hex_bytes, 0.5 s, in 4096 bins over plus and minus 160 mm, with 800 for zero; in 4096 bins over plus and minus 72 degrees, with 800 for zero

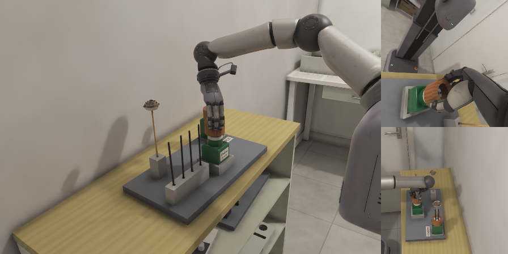R 56 378 818, 0 100 0, 11 0 -99, 50, tips 13 8 105, 18 70 105, 4 72 105, -11 67 102. Base. Camera 548, -2 43 90, 100 5 0

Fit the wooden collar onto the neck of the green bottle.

7FA7F98718008008008FC800800800800800800800800800800800800800800800
